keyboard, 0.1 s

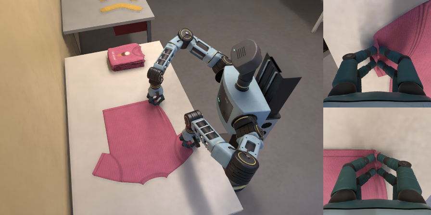R -39 1043 874, -1 100 0, 96 1 29, 1, tips 19 -11 129, 19 7 127, -19 7 128, -19 -9 128. L 139 1044 589, 0 100 0, -96 0 -29, 0, tips 19 9 128, 19 -7 128, -19 -8 129, -19 7 128. Base. Camera 1057, 0 78 62, 100 0 0

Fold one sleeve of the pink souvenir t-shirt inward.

R> x1 thumb 0 3 -1 index 0 -3 -3 middle 0 -3 -3 ring 0 4 -3 L> a1 x1 thumb 0 -3 -2 index 0 5 -4 middle 0 5 -3 ring 0 -5 -3
